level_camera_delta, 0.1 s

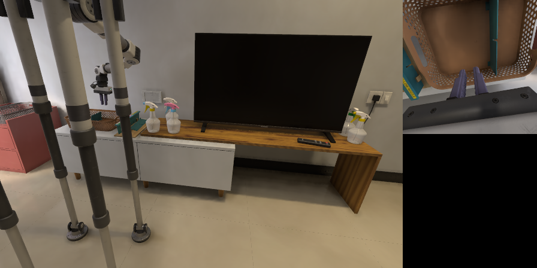R -688 347 1392, -7 100 1, -100 -7 6, 16. Base. Camera 905, 1 38 93, 100 -3 0

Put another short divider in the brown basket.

R531479510499496502500
